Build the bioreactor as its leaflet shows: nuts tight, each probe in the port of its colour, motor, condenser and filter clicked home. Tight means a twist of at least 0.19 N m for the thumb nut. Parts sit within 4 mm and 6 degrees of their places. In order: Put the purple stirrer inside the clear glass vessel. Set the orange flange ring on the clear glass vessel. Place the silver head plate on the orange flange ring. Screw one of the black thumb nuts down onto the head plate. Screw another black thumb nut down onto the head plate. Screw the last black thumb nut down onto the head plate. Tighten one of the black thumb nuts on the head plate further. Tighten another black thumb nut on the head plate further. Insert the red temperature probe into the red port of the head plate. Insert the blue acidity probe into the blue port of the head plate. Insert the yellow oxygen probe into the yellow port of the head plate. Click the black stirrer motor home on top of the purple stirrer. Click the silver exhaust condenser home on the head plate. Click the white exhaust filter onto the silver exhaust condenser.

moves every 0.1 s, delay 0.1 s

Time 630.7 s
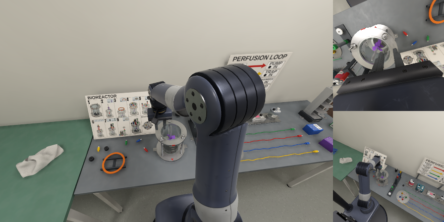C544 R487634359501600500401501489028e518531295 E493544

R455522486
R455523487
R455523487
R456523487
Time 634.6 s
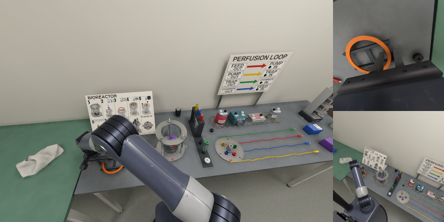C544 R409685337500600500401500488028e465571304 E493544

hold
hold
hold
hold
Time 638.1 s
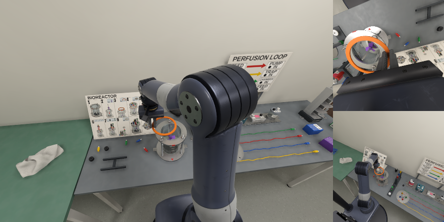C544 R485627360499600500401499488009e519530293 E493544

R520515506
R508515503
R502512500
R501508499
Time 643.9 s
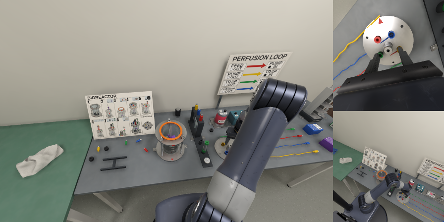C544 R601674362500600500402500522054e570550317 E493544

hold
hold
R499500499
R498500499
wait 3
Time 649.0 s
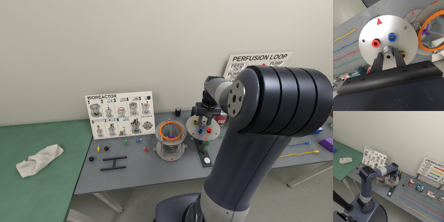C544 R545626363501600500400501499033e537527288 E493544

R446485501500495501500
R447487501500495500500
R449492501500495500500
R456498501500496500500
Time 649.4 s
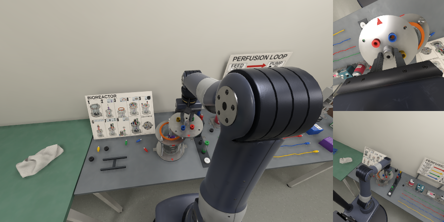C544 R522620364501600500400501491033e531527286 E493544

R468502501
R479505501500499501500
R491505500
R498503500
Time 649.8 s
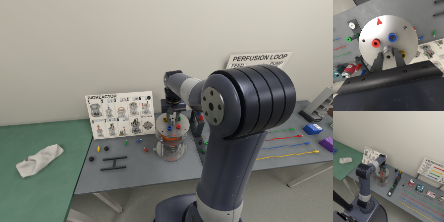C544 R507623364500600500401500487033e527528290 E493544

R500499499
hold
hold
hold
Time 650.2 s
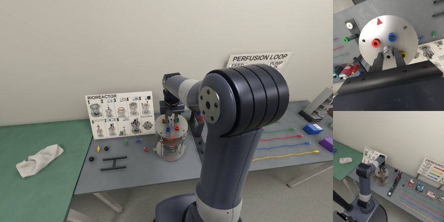C544 R506624364500600500401500487033e527528291 E493544

hold
hold
R502496499
hold
hold
R501495499
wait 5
R501500499
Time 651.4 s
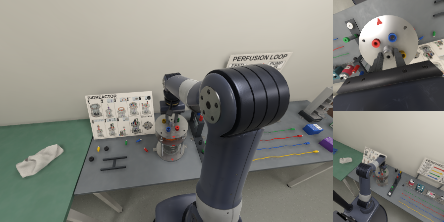C544 R507625364500600500401500487033e527528291 E493544

R501505500
R500507500
R500507499
R501506499
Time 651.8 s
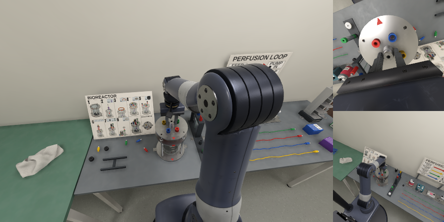C544 R506628364500600500401500487033e527529292 E493544

R501506499
R501505499
R501505499
R501504499
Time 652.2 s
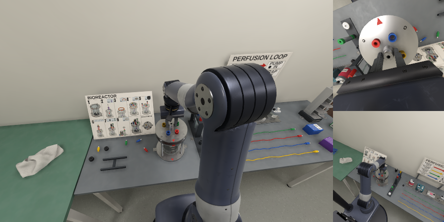C544 R506633365500600500401500487033e526530294 E493544

R501504499
R501501499
hold
hold
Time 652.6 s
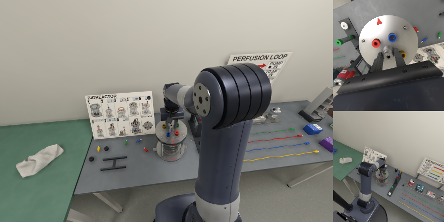C544 R507636365500600500401500487033e526530296 E493544

R500500499501500500513
hold
hold
hold
hold
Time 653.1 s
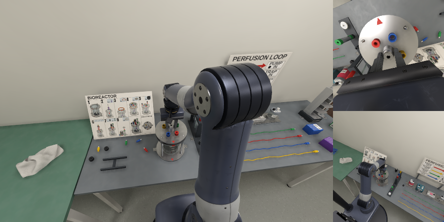C544 R506636365500600501401500487033e525530296 E493544

hold
R501500499
hold
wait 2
R501488499
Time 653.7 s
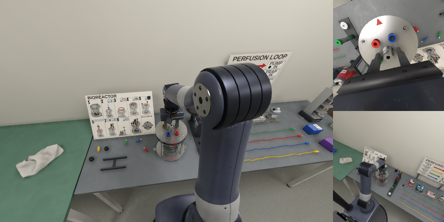C544 R506636365500600501401500487046e525530296 E493544

R500476499
R493474497500499500500
R483480496499497500500
R469490494499492500500
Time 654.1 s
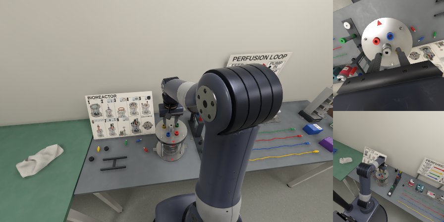C544 R504627364500600500401500486046e526529292 E493544

R458501492500487500500
R453510491500483500500
R451514491500480500500
R453517491500480500500
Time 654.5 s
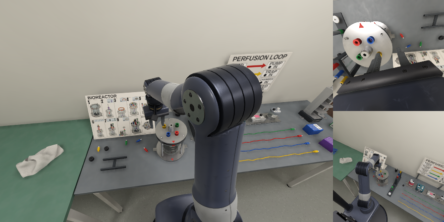C544 R485629361501600500406501466046e520530293 E493544

R453519490500479501500
R453520491500479501500
R453521491500479501500
R453521491500479501500
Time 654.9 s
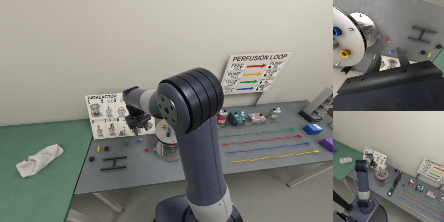C544 R465637357501600500421501438046e510534298 E493544

R454521491500479500500
R455522491500479500500
R454523491500479501500
R455523492500479501500
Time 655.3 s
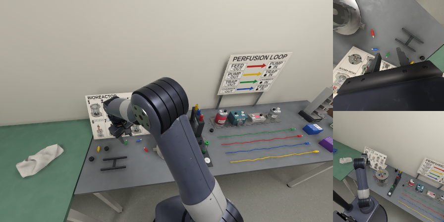C544 R444647353501600500445501417046e496542302 E493544

R455523492500479501500
R456523491500479501500
R456524491500479501500
R455524491500479501500
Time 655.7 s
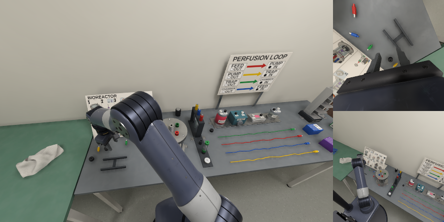C544 R421660349501600500478500402046e479556305 E493544

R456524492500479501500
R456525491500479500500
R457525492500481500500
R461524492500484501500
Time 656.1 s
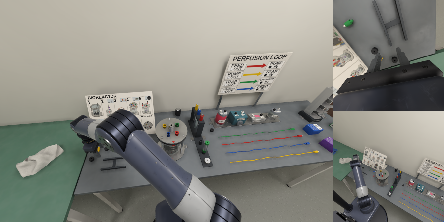C544 R404669346501600500506500400046e469568306 E493544

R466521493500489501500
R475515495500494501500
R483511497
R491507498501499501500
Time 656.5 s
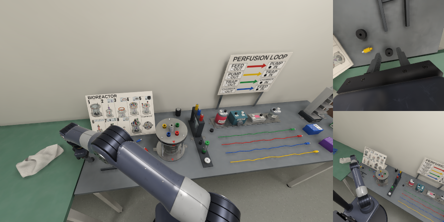C544 R391678344501600500520500402046e460584306 E493544

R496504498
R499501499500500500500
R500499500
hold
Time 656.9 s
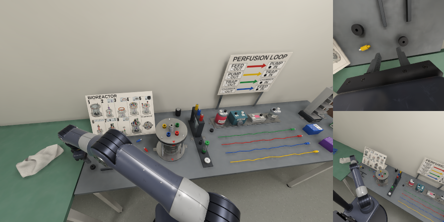C544 R389680343500600500521500402046e458589305 E493544

hold
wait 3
R506497492500492500500
R510495484500484500500
R512495480500478501500
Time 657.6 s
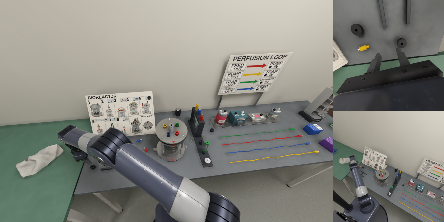C544 R391679340500600500532500405046e459584304 E493544

R512497480500476501500
R511498483500480500500
R507500488500487500500
R504502493500493500500
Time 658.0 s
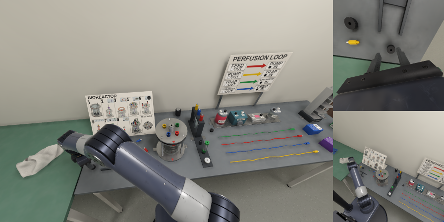C544 R394679334500600500557500418046e460577301 E493544

R503502497500497500500
R502501499
hold
hold
hold
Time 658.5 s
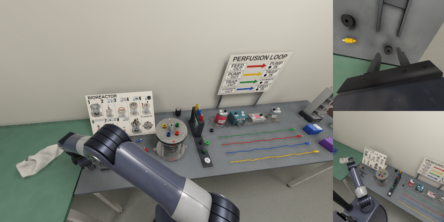C544 R395680332500600500560500420046e460576300 E493544

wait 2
R501506500
R500513500499500500500
R500513500
R501508500
R501504499
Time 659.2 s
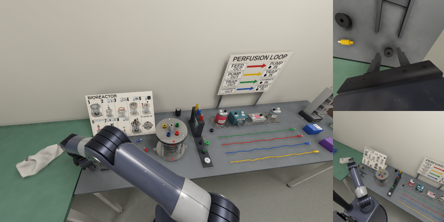C544 R395684332500600499560500420046e459579301 E493544

R501501499
hold
R501499500500500500460
R501499500500500500460
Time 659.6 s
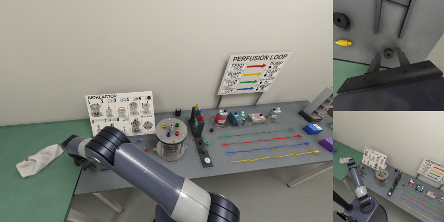C544 R395685332500600499560500420046e459580301 E493544

R501499499500500500460
R501499499500500500465
hold
hold
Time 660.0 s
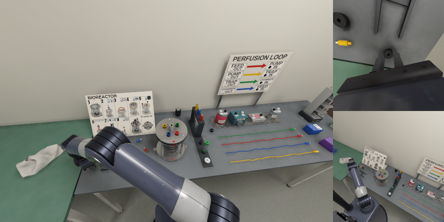C544 R395685332500600499560499420025e459580301 E493544

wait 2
R501488500
R501478500
R501477500
R501483499
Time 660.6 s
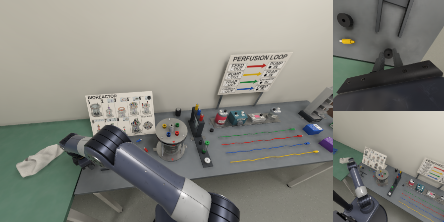C544 R395681332500600499560500420024e460577300 E493544

R501491499
hold
R501499500
hold
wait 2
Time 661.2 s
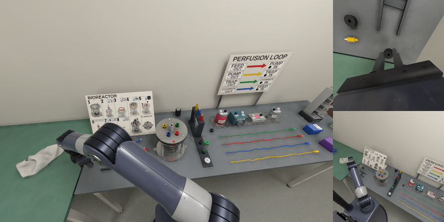C544 R395676332500600499560499420024e461575300 E493544

R508490501
R517480502500498500500
R529473505500493500500
R538472506500488500500
R544472507500485500500
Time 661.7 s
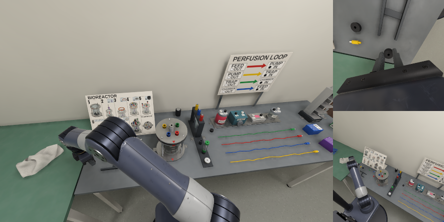C544 R404668334500600500566500425024e470562300 E493544

R546473508500483500500
R547474508500482500500
R548475508500482499500
R547476508501483499500
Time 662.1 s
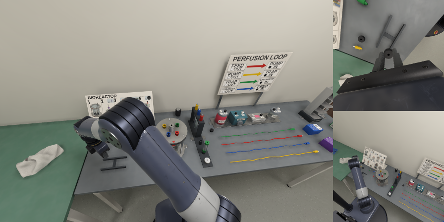C544 R421658337499600499581500441024e480551299 E493544

R547476509500482500500
R548477508500482500500
R549478508500483499500
R549478509500482499500
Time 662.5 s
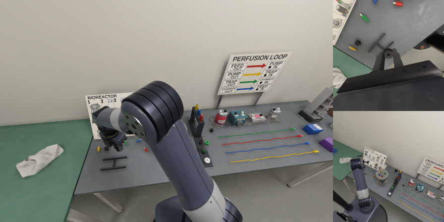C544 R441648341499600500594501465024e495539297 E493544

R549479509500482500500
R550479508500482500500
R550480508500482500500
R550481509501482499500
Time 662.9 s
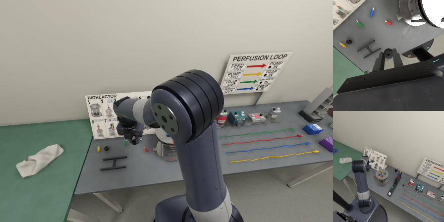C544 R462638345499600500600501491024e510532292 E493544

R549482509501483499500
R546486508500486500500
R541490507500489500500
R532495506500493499500
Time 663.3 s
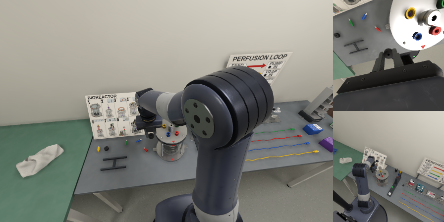C544 R485631349499600500598501517024e523527285 E493544

R521499504500497499500
R511502502
R506503501
hold
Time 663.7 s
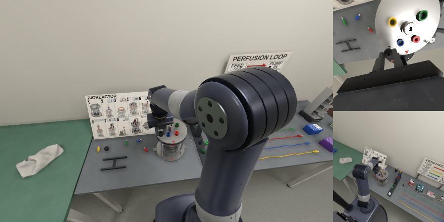C544 R493630351500600500598500522024e525527285 E493544

R501501500
hold
hold
hold
